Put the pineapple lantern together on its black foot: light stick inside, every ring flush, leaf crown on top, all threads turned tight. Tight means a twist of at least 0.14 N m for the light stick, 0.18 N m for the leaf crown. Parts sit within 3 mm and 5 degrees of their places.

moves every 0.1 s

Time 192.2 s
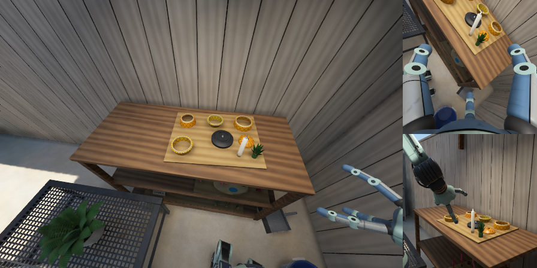C550 R600597275462562568589506545142t500418647i571541647m429541647e555506222

hold
B500501500
B501505501
B503510503
B505516504
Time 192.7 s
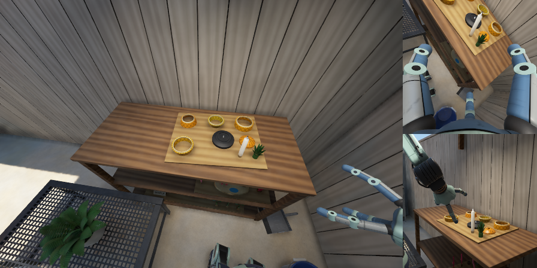C550 R600597276461562568589506545142t500418647i571541647m429541647e554506223

B506521505
B507525506
B508528508
B509531508
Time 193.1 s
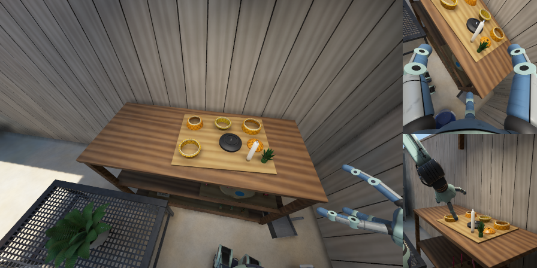C550 R600597275462562568589506545142t500418647i571541647m429541647e555506222

B509533509
B509535509
B510536509
B511537510
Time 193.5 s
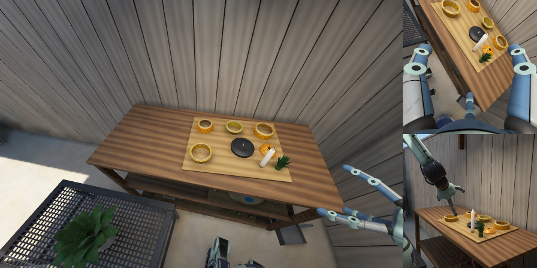C550 R600597275462562568589506545142t500418647i571541647m429541647e555506222

B510537510
B510536509
B509534508
B509531508
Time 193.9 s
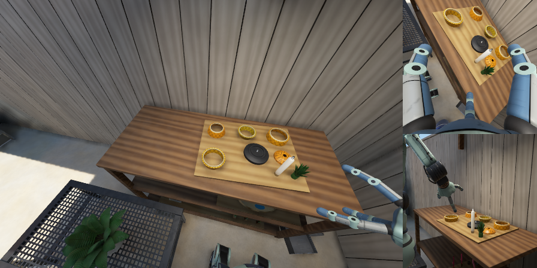C550 R600597275462562568589506545142t500418647i571541647m429541647e555506222

B508527508
B507524507
B505521505
B504516504
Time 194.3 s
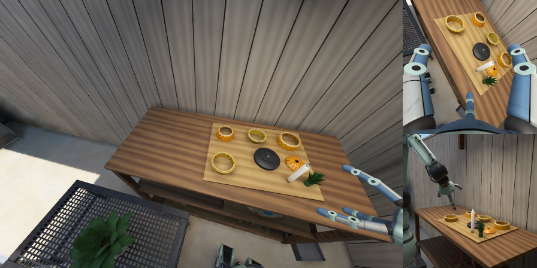C550 R600597275462562568589506545142t500418647i571541647m429541647e555506222

B503511503
B502505501
hold
hold
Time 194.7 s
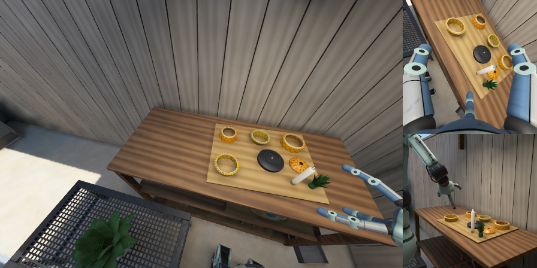C550 R600597275462562568589506545142t500418647i571541647m429541647e555506222

hold
hold
hold
hold
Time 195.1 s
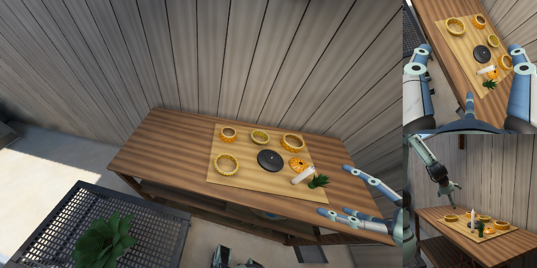C550 R600597275462562568589506545142t500418647i571541647m429541647e555506222

hold
R501500503500497496500t500512500i490494500m510494500
R503499507499494491500
R505499513499489485500t500511500i491495500m509495500
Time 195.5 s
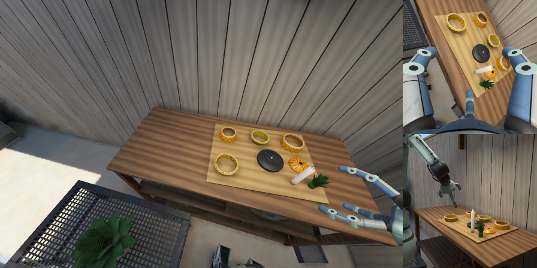C550 R601597277463566565586498551126t500429647i562535647m438535647e554506222

R507499517498485480500t500507499i491495499m509495499
R508499519497481478500t500506500i491495500m509495500
R508499521497479477500t500505500i491495500m509495500
R509499522497477477500t500506500i490494500m510494500
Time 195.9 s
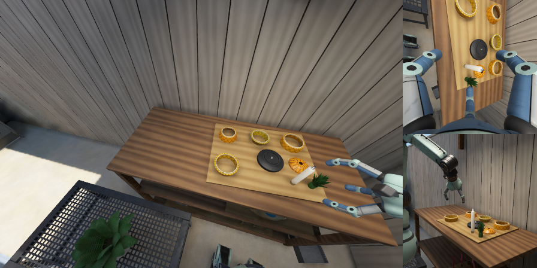C550 R605597286470580552562475574106t500436647i552530647m448530647e553506221

R508498522496477479500t500507500i490494500m510494500
R508499521495476480500t500508500i490494500m510494500
R508500521495475480500t500508500i490494500m510494500
R508501522494475482500t500508500i490494500m510494500
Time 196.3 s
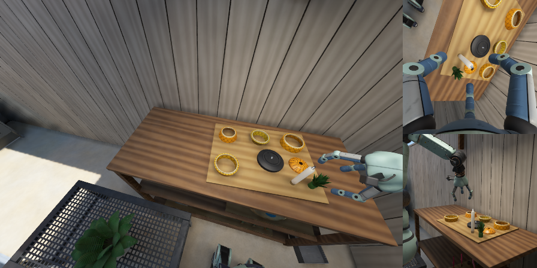C550 R609597295480591535522469593081t500446647i540523647m460523647e557506222

R508502522493474484500t500508500i489494500m511494500
R509505522492473485500t500508500i489494500m511494500
R508508522492473486500t500511500i491495500m510495500
R508511522491473487500t500512500i495497500m505497500
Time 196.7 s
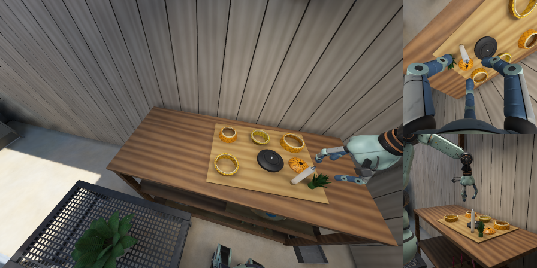C550 R613600304490598517477481596056t500457647i528516647m472516647e564508230

R508513521490473489500t500512500i497498500m503498500
R507518519491475491500t500503499i498499499m502498499
R505521516492480493500t500505498i490495497m509495497
R503518510495487496500t500505500i499500500m501500500
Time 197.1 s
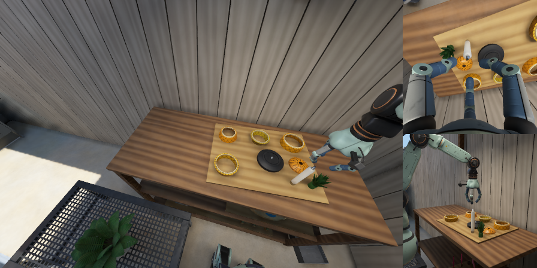C550 R616608311499600501445498583042t500466646i523513645m477513645e570512242

R502513504498493498500t500508499i492496498m508496498
R501507501t500515496i485491493m515491493
R500503500t500501501i504502501m496502501
R500501500500500500500t500497502
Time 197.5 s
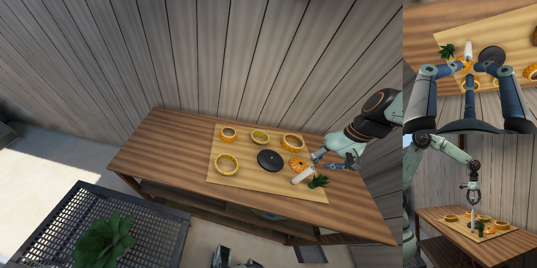C550 R616611311500600500441500581021t500477644i514508642m486508642e571514245

R500500500m488507504
hold
hold
hold
R500503499
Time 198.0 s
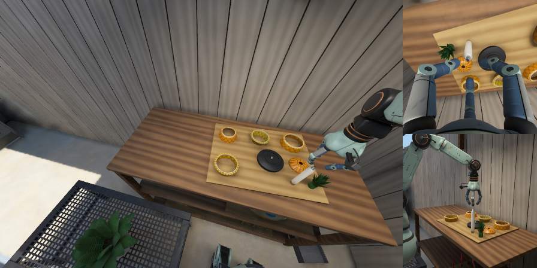C550 R616611311500600500441500581044t500470647i526515647m474515646e571514245

R501507499
R502513498499501500500
R502520497
R501528498
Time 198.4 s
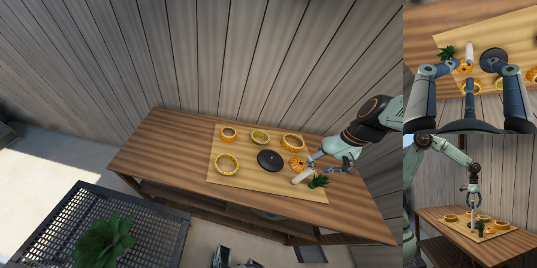C550 R617617311500600499442501581044t500470647i526515647m474515646e573515247

R500531498500500499500
R500530499
R500524500
R500517500
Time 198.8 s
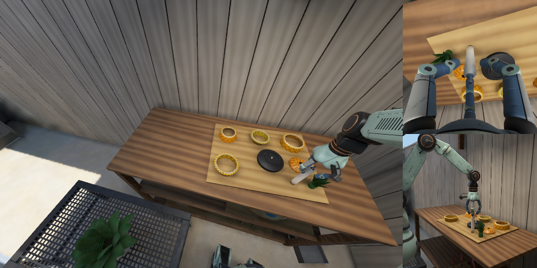C550 R617629310500600499442501581044t500470647i526515647m474515646e576517251

R500509500
R500504500
hold
hold
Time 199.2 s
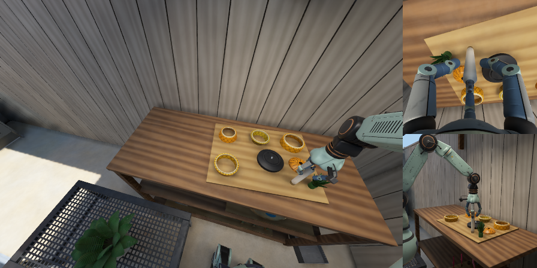C550 R617632310501600499442501581044t500470647i526515647m474515646e576518252

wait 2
Rt500513500i490494500m510494500
R499499501500500501500
Rt500513500i489494500m510494500
Ri495497500m505497500
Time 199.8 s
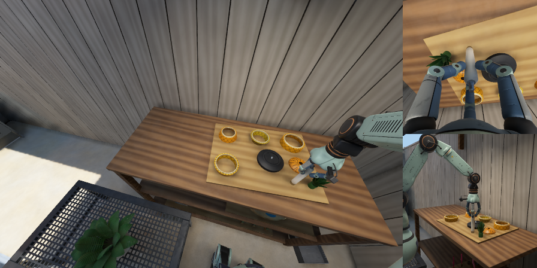C550 R617632310500600499442500581021t500483647i517510647m483510647e576518252

Rt500501500m502499500
Rt500508496i490494495m510494495
Rt500515491i481489488m519489488
Rt500519489i477487484m523487485
R500496500i477487485
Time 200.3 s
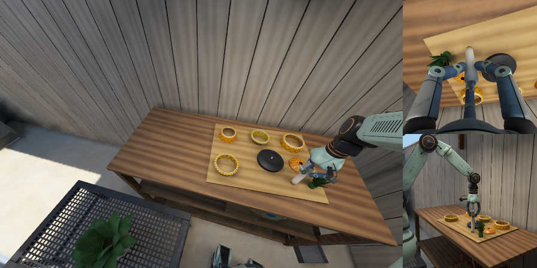C550 R617632310500600499442500581018t500485646i515509646m484509646e576518252

R500490501500498500500t500519489i475486483m525486483
R498483504500493500500
R495476509500485500500i475485483
R491473515500472500500t500519489
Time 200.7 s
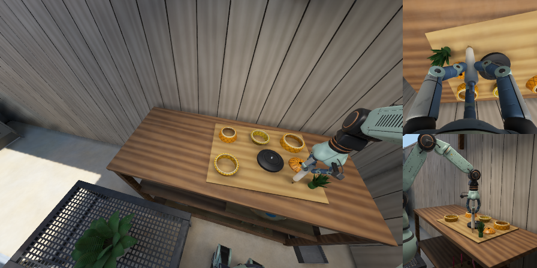C550 R616625312500600499433500574017t500486646i515509646m484509646e574517250

R487474521500461500500
R485479525500455500500
R484484527500451500500
R484490527500449500500
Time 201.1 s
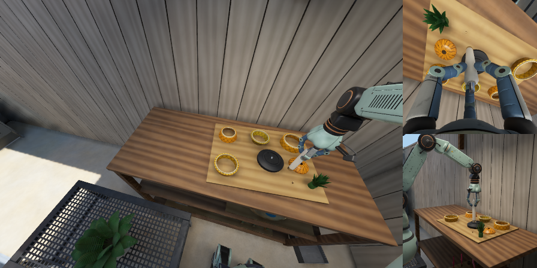C550 R610615323500600499402500518017t500486646i515509646m484509646e572517253

R484495527501449500500
R483498527501450500500
R484501526500451500500
R486504523500455500500
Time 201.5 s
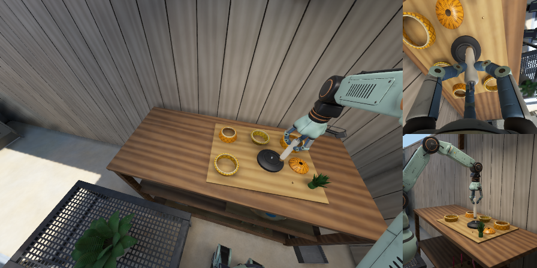C550 R603614334501600499416500446017t500486646i515509646m484509646e571521259

R488507520501461500500
R492508513501475500500
R496506507501487500500
R498504502
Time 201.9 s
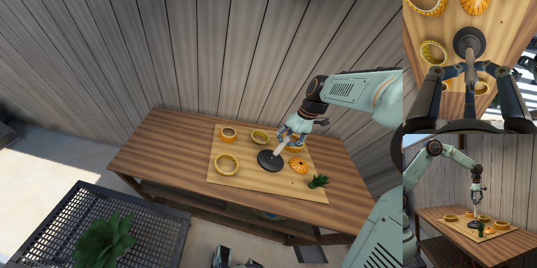C550 R599617341501600500445500416017t500486646i515509646m484509646e571524264

R500502500500499501500
R500500500
R500500500500500500500
Ri474486483m526487483
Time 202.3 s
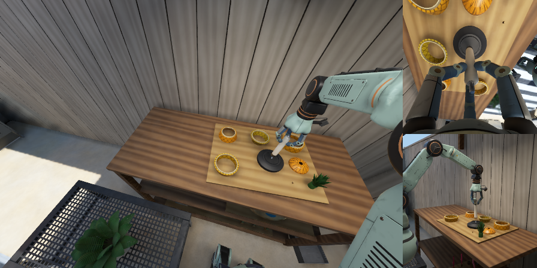C550 R599618341500600500446500416017t500486646i515509646m484509646e571524264

hold
hold
R501501501
R501504501499500500500
R502507501498500501500
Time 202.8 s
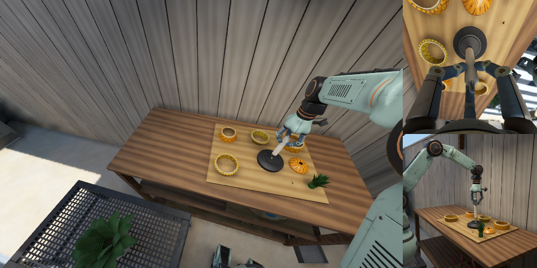C550 R599618341500600499446499416017t500486646i515509646m484509646e571524265

R502508502498500501500
R502508502
R501506501499500500500
R500504499
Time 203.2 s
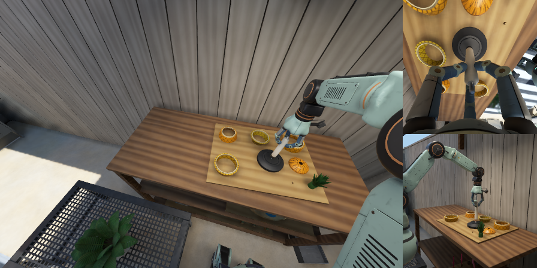C550 R600622342499600497446497416017t500486646i515509646m484509646e572526267

R499503499
R500503500
hold
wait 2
R499499500
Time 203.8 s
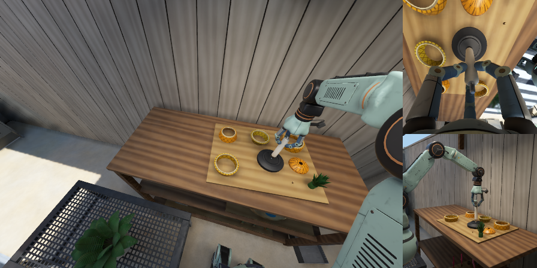C550 R600622342499600497446497416017t500486645i515509646m484509646e572527267

R499494500
R500490500
R500489500
R500493500t500518490i473486482
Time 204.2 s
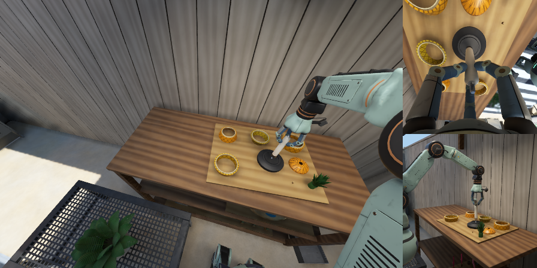C550 R600618341499600497446497416017t500486646i515509646m484509646e572526266

hold
hold
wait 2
R500502500
R501504500500500501500
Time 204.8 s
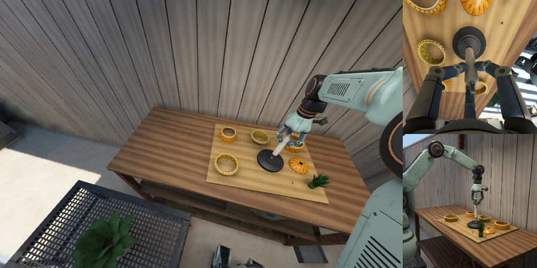C550 R600618342499600497446497416017t500486646i515509646m484509646e572526266

R501507500
R500508500
R500508500499500500500
R500506500
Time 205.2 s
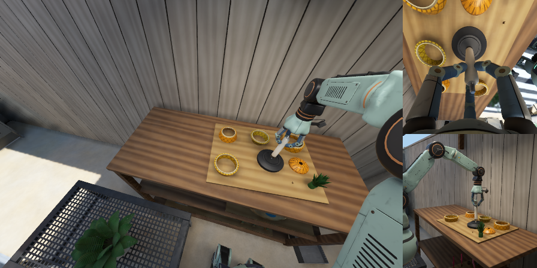C550 R600621342498600496446496416017t500486646i515509646m484509646e573527268

R500504500
R500502500
R500501500
hold
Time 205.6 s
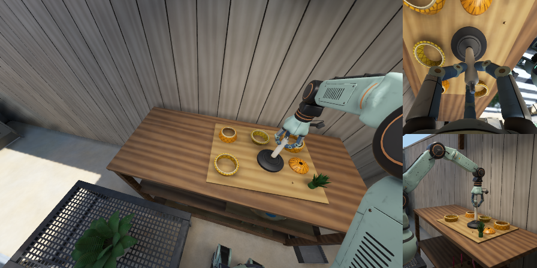C550 R600623342498600496446496416017t500486646i515509646m484509646e573527268

hold
R500501500
R500503500500501500500
R500503500500503500500
R500502499500509500500
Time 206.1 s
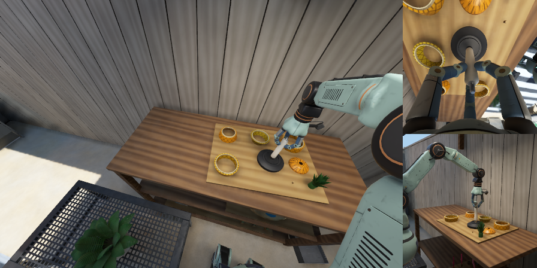C550 R600624342498600496443496418017t500486646i515509646m484509646e573527268

R501501499500528500500t500517491i473487482m527487482
R501501499500548500500
R501501498500557500500
R500501498500559500500
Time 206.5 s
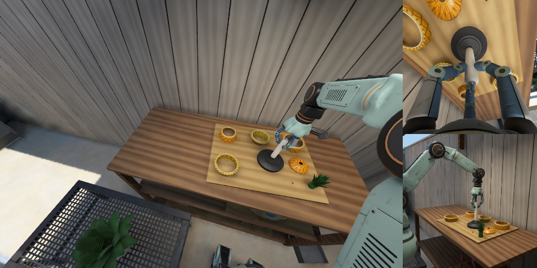C550 R600624341497600498403496474017t500486646i515509646m484509646e573527267

R500501498500559501500
R500501498500559501500
R500501498500559500500
R499501498500559500500
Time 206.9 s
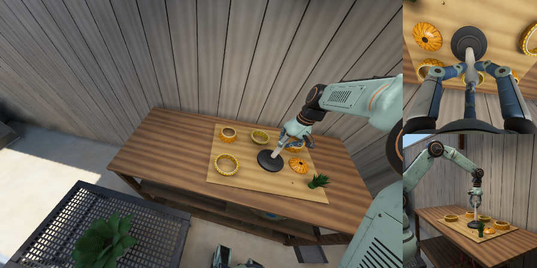C550 R600624341497600502419496559017t500486646i515509646m485509646e573525265

R499501499500560500500
R499501499500559500500
R498501499500559500500
R498501500500559501500
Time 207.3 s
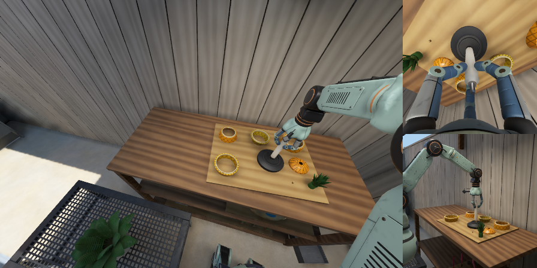C550 R599624340500600504495496600017t500486646i515509646m485510646e572524264

R499501500500559501500
R499501500500559500500
R499501501500559500500
R499501501500559500500
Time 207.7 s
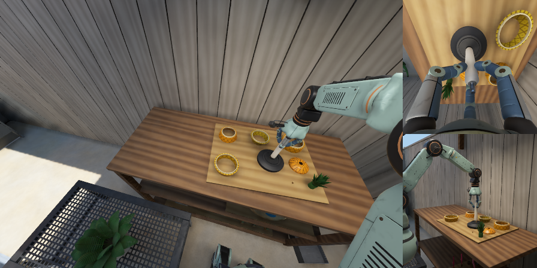C550 R599624341503600503574496567017t500486646i515509646m485510646e571524264

R499501501500559500500
R500501502500560500500
R500501502500559501500
R500501501500559501500
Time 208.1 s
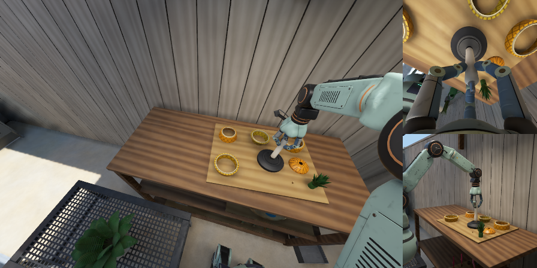C550 R599624341504600499599496484017t500486646i515509646m485510646e571525266

R501501501500559500500
R501501501500559500500
R502501501500559500500
R502501501500559500500
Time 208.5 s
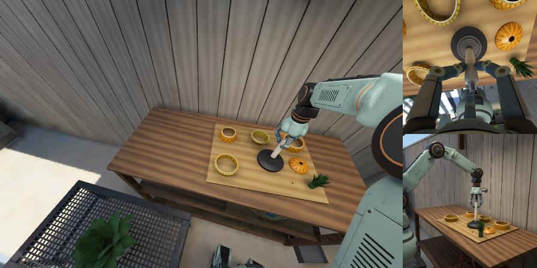C550 R599624342502600496550496413017t500486646i515509646m485509646e571527268

R502501500500559500500i472488481m526486482
R502501500500555500500
R501501500500535500500
R501501500500513500500
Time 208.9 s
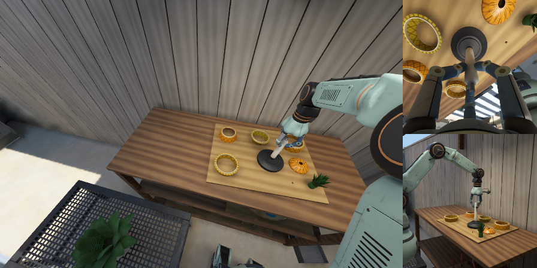C550 R599624342500600496488496401017t500486646i515509646m484509646e572527268

hold
hold
R500501500499498500500t500513494i478490488m521490488
R500501500499496500500t500504498i492497497m508496497
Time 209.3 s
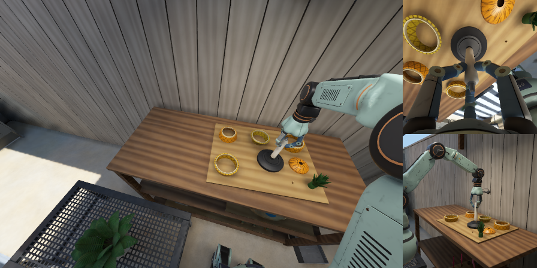C550 R599624342500600495489495401017t500485646i515509646m484509646e572528269

R500501500500491500500t500499500i501500500m499501500
R500501500500483500500t500497500i503501500m498502500
R499501500500466500500t500495500i504502500m497503500
R498501499500449500500t500492500i506503500m495504500
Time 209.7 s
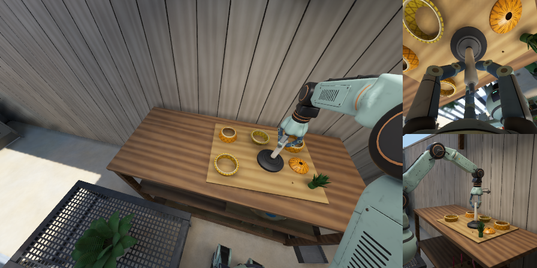C550 R599624342501600495516495401024t500482646i517511646m481511646e572527269

R498500499501443500500t500493500i504502500
R499499499501441500500m498501500
R500500499500441500500
R500500499500442501500m501499500
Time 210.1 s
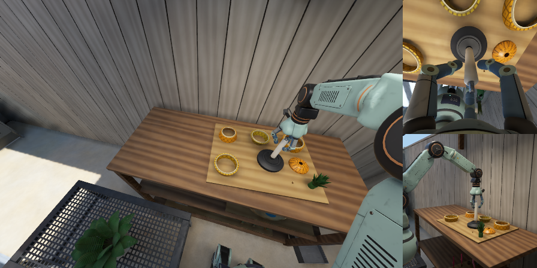C550 R599624341503600498591496459034t500475646i521513646m478513646e571526267

R500500499500442501500
R500500499500442500500
R500500499500442500500
R500500499500441500500
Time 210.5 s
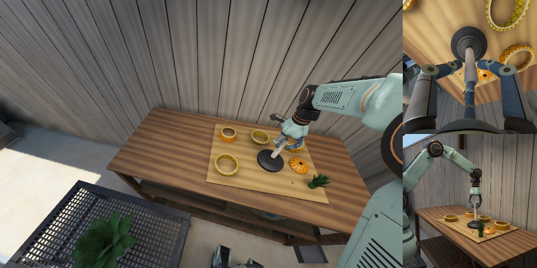C550 R599624341503600501590497543033t500475646i521513646m479512646e571525266

R501500499500441500500
R501500499499441500500
R501500500499442500500
R501500500499441500500
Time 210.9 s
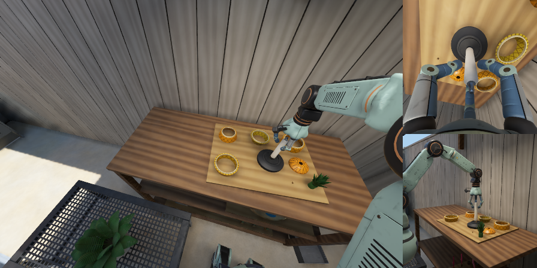C550 R599624341501600502534498594033t500475646i521513646m479512646e571525265

R501500500499441500500
R501500500500442500500
R501500501500443500500
R500500501500442499500
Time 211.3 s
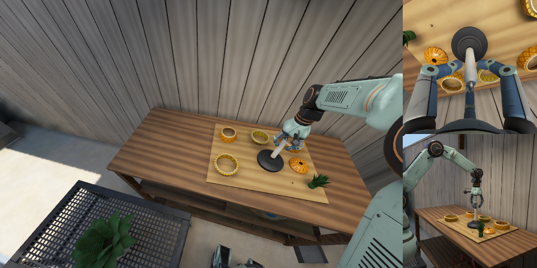C550 R600624341499600501441499580033t500475646i521513646m479512646e572525266

R500501501500441499500
R500500500500441499500
R500500500500441499500
R500500500500442499500
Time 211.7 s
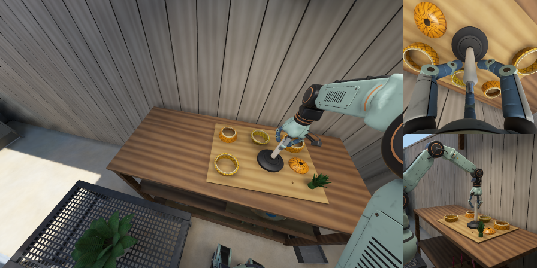C550 R599624341499600500400499505033t500475646i521513646m479512646e572525266

R500500500500442499500
R499500500500442499500
R499500500500442499500
R500500500500446500500
